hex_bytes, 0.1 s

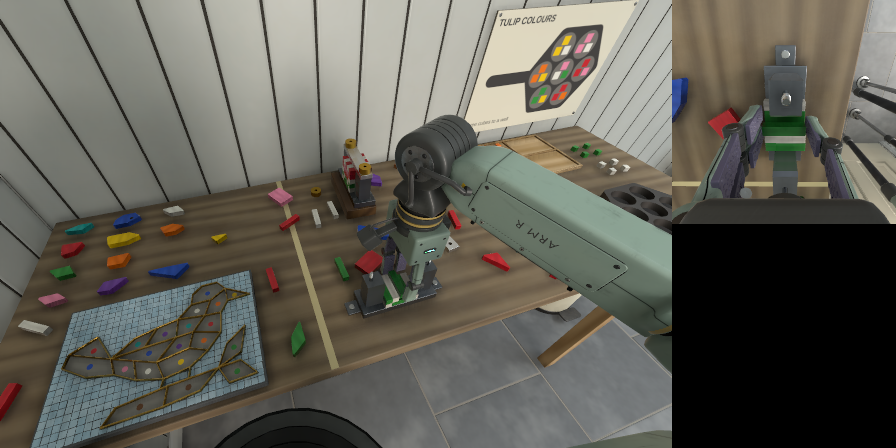R 112 435 303, 0 100 0, 30 0 -95, 49. Base. Camera 486, 0 71 71, 100 0 0

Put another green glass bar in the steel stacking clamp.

7EF80C810800800800A3E800800800
